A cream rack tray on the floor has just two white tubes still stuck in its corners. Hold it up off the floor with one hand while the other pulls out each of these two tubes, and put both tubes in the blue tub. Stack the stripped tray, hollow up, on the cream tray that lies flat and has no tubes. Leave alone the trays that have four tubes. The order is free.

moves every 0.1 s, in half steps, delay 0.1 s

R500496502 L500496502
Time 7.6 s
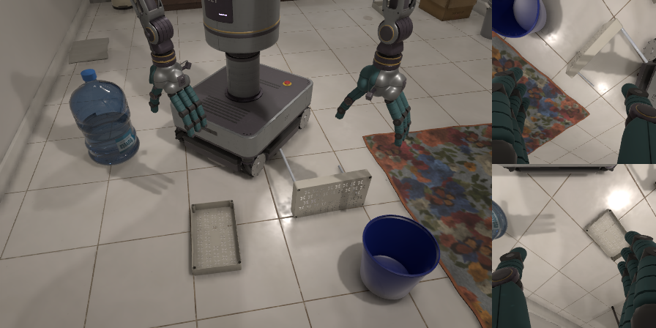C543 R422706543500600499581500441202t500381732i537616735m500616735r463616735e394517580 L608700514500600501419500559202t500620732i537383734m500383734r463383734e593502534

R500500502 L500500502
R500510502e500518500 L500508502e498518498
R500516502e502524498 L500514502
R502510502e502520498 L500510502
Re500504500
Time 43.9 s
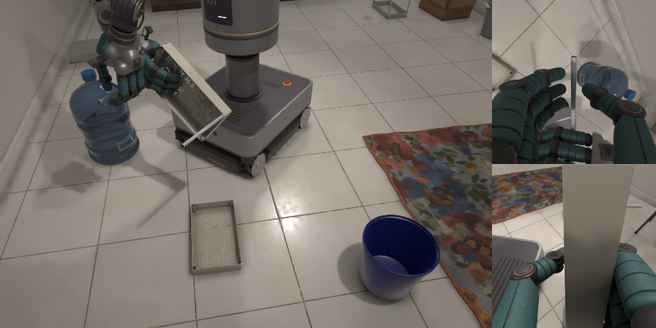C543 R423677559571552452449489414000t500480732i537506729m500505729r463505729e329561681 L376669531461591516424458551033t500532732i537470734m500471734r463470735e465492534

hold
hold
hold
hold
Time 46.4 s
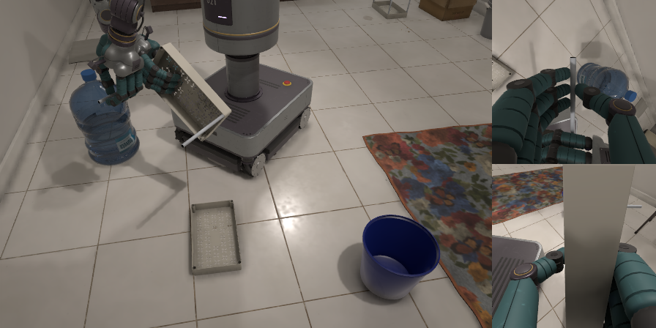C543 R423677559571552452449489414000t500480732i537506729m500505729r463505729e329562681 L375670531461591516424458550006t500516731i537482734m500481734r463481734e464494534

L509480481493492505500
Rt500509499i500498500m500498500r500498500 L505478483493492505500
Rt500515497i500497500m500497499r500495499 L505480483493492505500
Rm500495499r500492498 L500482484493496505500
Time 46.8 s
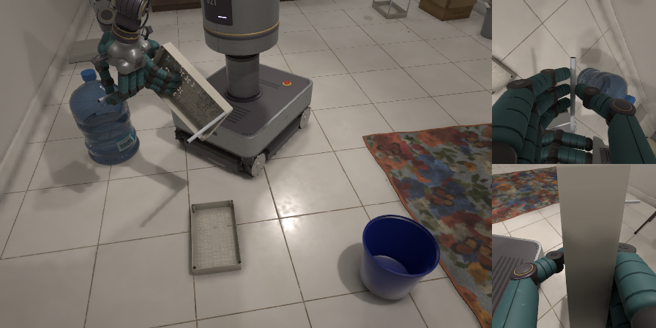C543 R423677558570552452450488414000t500480732i537505729m500506729r463507730e329561681 L376668528457590510423458548006t500516731i537482734m500481734r463481734e469492532

Rt500518495i500494499m500492497r500489496 L484478496491510505500
Rt500522491i500492497m500488495r500487494 L475476506489518504500
Rt500524488i500490495m500487493 L488486498496504501500
L515502480506484499500
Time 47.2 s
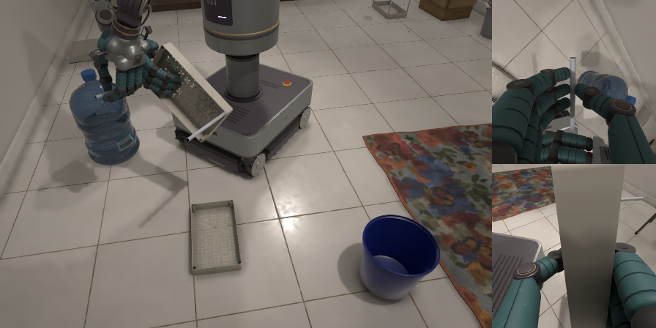C543 R422677558570553453451488414000t500483734i537506731m500508731r463510732e329560680 L374665529455589507426459554006t500515731i537481734m500481734r463481734e470490532

L533512469514470500500
Rt500507495i500497497m500493497r500489495 L535514469514472500500
Rt500512493i500496497m500490496r500487494 L508500485504492503500
Rt500515491i500494496m500487494 L475482504491516503500
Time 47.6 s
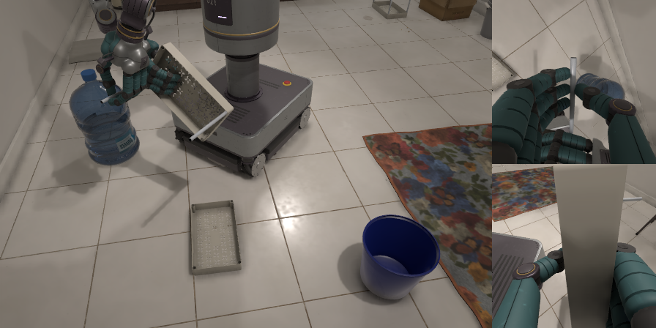C543 R423677558571553454452488413000t500482733i537506730m500508730r463510731e329560679 L379668525456589506419457539006t500515731i537482734m500481734r463480734e474492529

Rt500521489i500493496r500487494 L459472516484528502500
R503498507t500525487i500492495m500487493r500487493 L461472516484528502500
Rt500524488i500491496 L488488498494506501500
L517502478506484501500
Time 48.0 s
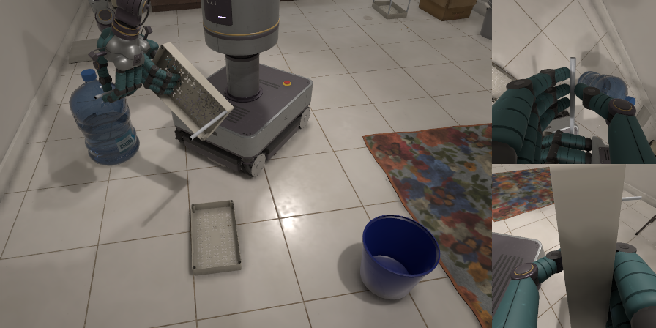C543 R422677558571553453452488413000t500481732i537505728m500507730r463509730e329560679 L374665528456589507426459554006t500515731i537481734m500481734r463480734e470490532

L535514467514470500500
R507498505t500510498i500499501m500496499r500492498 L535514469514472500500
Rt500514497i500498501m500494498 L506498487504492501500
Ri500497501m500491498r500492499 L480482501491514503500
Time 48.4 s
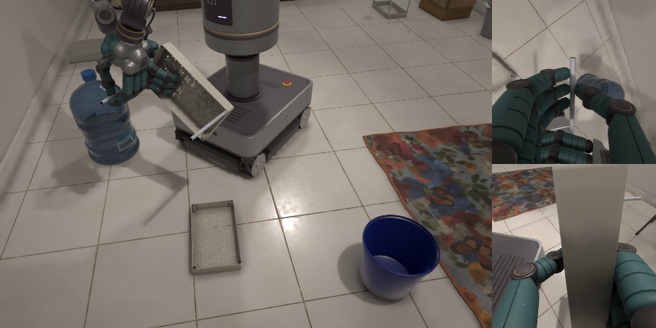C543 R423677558571553454452488413000t500481732i537505729m500507729r463509730e329560679 L379668525455589506419457539006t500515731i537481734m500481734r463480734e474493529

Rt500517496i500495500m500490497r500491498 L475480504490516502500
Rt500520493i500492497m500488495r500489496 L488488498
Rt500523490i500491495m500487494r500487494
hold
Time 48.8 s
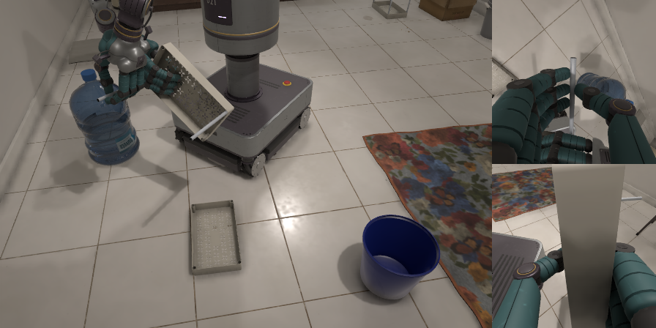C543 R423677558571553454452488413000t500482734i537506731m500508731r463510732e329560679 L376666526455589506423458547006t500515731i537482734m500481734r463480734e472491530

L497492495498502500500
Rt500508494i500497497m500494496r500490495 L486486502494510501500
Rt500509493m500493496r500487494 L477482507490516500500
Rt500511492m500491495 L493492495496504497500
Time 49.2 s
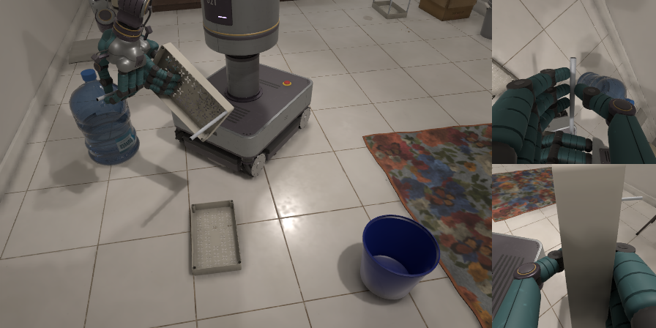C543 R423677558571553454452488413000t500482734i537506730m500508731r463510732e329560679 L375666527455589507424458550006t500515731i537481734m500481734r463480734e471491531

Rt500517490i500495496m500489494r500487493 L515502480507486497500
Rt500522488i500494496m500487493r500487493 L533512469513474496500
Rt500523489i500493496r500487494 L533510469510474498500
L506498485502494498500
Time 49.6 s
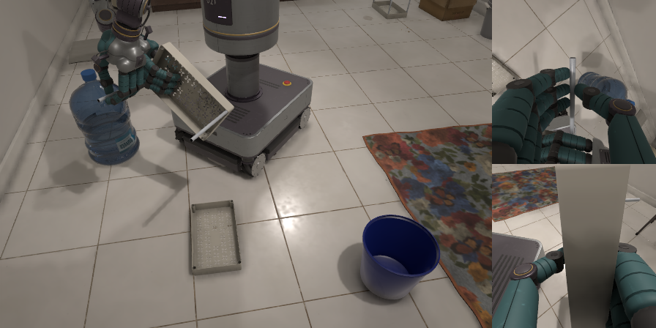C543 R423677558571553454452488413000t500481731i537505728m500506729r463508730e329560679 L378667525457590507419459541006t500515731i537481734m500481734r463480734e471491531

L480484501492516501500
L462474512486528502500
L464474513486528502500
L489488494494506499500
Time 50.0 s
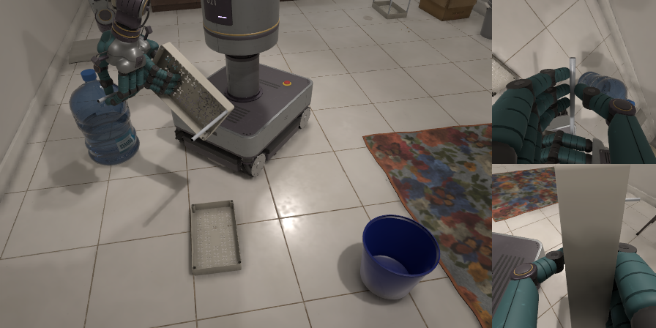C543 R423677558571553454452488413000t500481731i537505728m500506729r463508730e329560679 L375666526457590507423460549006t500515731i537481734m500481734r463480734e468490533

L518504474506484499500
L536512465512470500500
L536512465512472500500
L507496483502494500500
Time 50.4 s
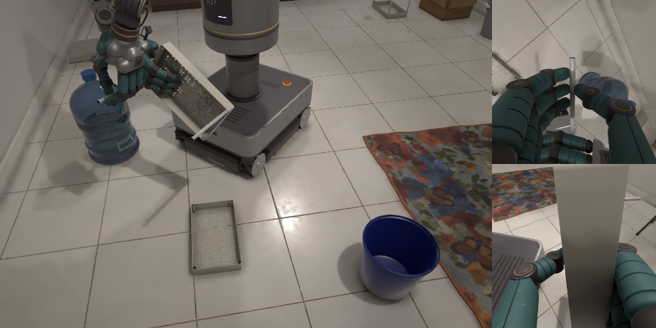C543 R423677558571553454452488413000t500481731i537505728m500506729r463508730e329560679 L377667524458591507419460544006t500515731i537481734m500481734r463480734e468490533

L478482499492514501500
L473480502492516501500
L486488496494508501500
L497492491498502502500
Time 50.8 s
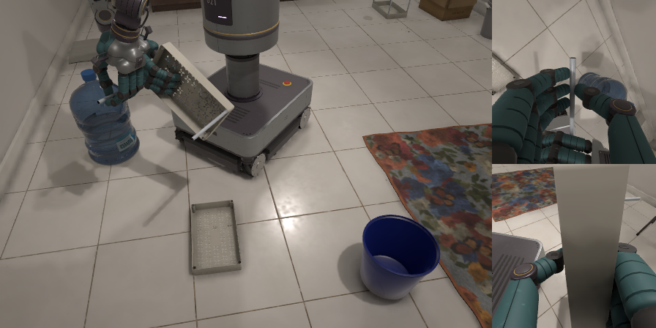C543 R423677558572552454453488413000t500481731i537505728m500506729r463508730e329560678 L376666524458591507421460546006t500515731i537481734m500481734r463480734e467490534

hold
hold
L488488496496508501500
L480484497494512501500
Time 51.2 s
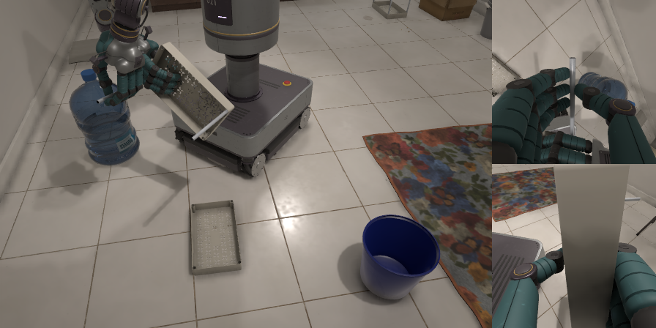C543 R423677558572553454452488413000t500481731i537505728m500506729r463508730e329560679 L376666524458590507421460546006t500515731i537481734m500481734r463480734e468490533

L492490489498502500500
L510500473504486499500
L522504465506480499500
L517502466506482501500
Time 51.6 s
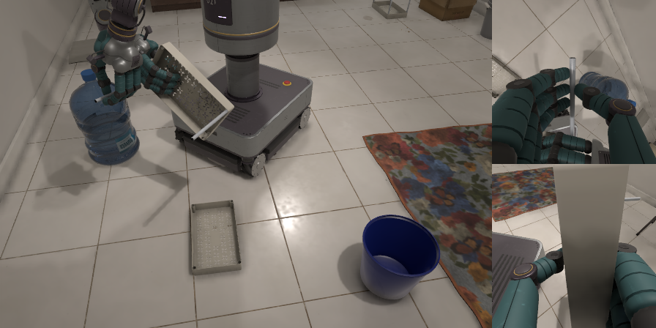C543 R423677558572553454453488413000t500481731i537505728m500506729r463508730e329560678 L375666524458591507421460547006t500515731i537481734m500481734r463480734e466490535

L498492475500496502500
Rt500508499i500497500m500497500r500497499 L483488489496508501500
Rt500513499i500493500m500496500r500497500 L481486493496510499500
R500496500t500513499i500492499m500494499r500496500 L487490482
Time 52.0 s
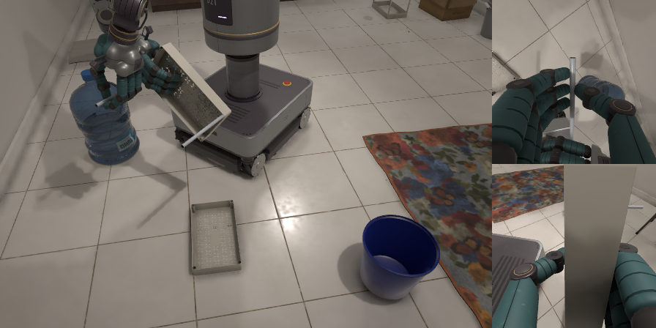C543 R423677559571552453450489414000t500481731i537508730m500506729r463505729e329561680 L375666519457590506419459543006t500515731i537481734m500481734r463480734e467491533

Rt500515497i500490497m500491497r500495499 L486490470
Rt500520493i500487494m500487494r500492498 L487494468
R502496500t500524488r500490495 L489492478
hold
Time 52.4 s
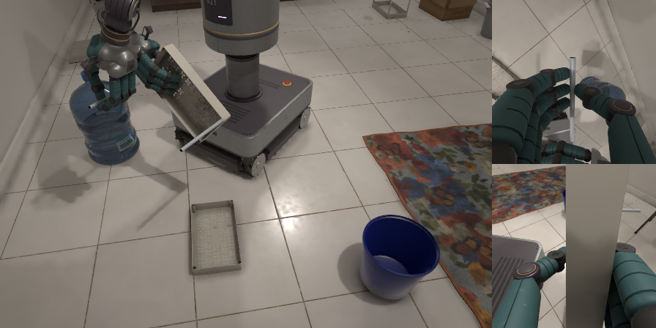C543 R423677559570552452449489414000t500482735i537508732m500507731r463506731e329561681 L372665514458591507420460544006t500515731i537481734m500481734r463480734e464491535

hold
Rt500509494i500495496m500495496r500497497
Rt500512492r500496496 L503494494
Rt500515491i500494496m500494496r500495496 L506478477e507500495
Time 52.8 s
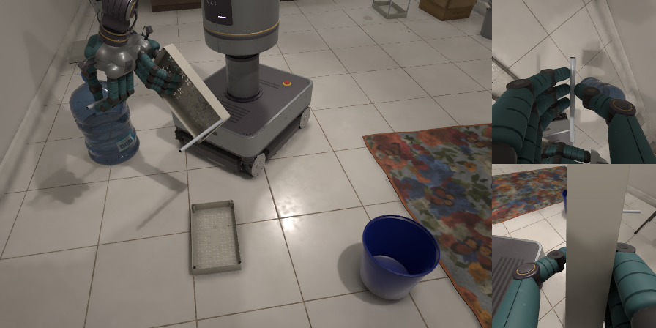C543 R423677559570552452449489414000t500481734i537508732m500507731r463506730e329561681 L371664513458591506420460545006t500515731i537481734m500481734r463480734e463491536

Rt500521489i500491495m500491495r500494497 L509460453
Rt500524488i500487494m500489495r500493498 L517444432496496499500
Rt500523489m500488494r500493499 L528440425492490497500
L549446429491488495500
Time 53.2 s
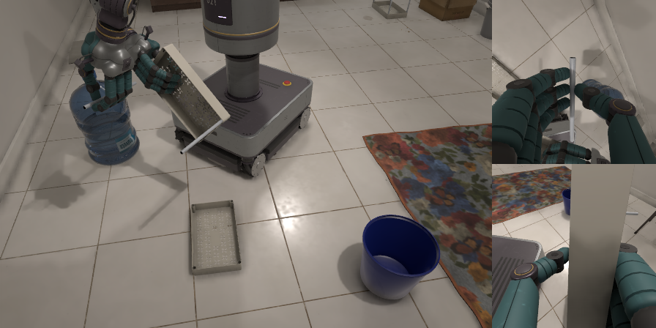C543 R423677559571552452449489414000t500482732i537508731m500507729r463506728e329561681 L373657502458591504419461544006t500515731i537481734m500481734r463480734e466485537

L575460433491488495500
L597476446491488495500
L610488456488486496500
R502496500 L612496467489486494500
